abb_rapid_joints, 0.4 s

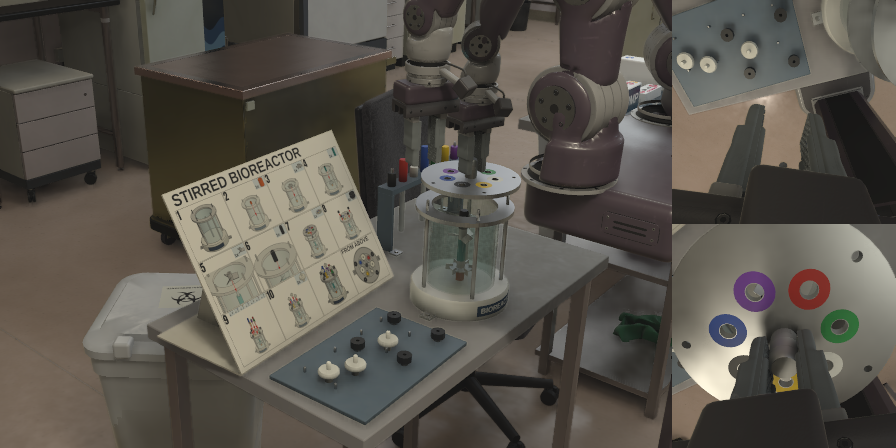R joints -30 19 24 113 0 23 48, 345 -28 268, 0 0 -100, -31 -95 0, 21. L joints -6 -3 27 123 0 33 -20, 325 160 340, 0 0 -100, -44 -90 0, 30. Torso joints 840. Base. Camera -407 1241 782, 59 -70 -40, -76 -65 0
T_ROB_R: MoveAbsJ [-29.5,18.9,24.1,113.5,-0.2,23.4,47.8], vmax, fine, tool0;
T_ROB_R: g_MoveTo 21.0;
T_ROB_L: MoveAbsJ [-6.3,-3.2,27.3,123.1,0.4,32.5,-20.0], vmax, fine, tool0;
T_ROB_L: g_MoveTo 30.0;
Set_torso [839.7];
Set_base [0.0,0.0,0.0];

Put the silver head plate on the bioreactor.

T_ROB_R: MoveAbsJ [-31.2,19.8,23.8,112.3,0.1,24.1,49.5], vmax, fine, tool0;
T_ROB_R: g_MoveTo 0.0;
T_ROB_L: MoveAbsJ [-6.2,-3.3,27.4,123.2,0.5,32.3,-20.2], vmax, fine, tool0;
Set_base [0.0,0.1,0.0];
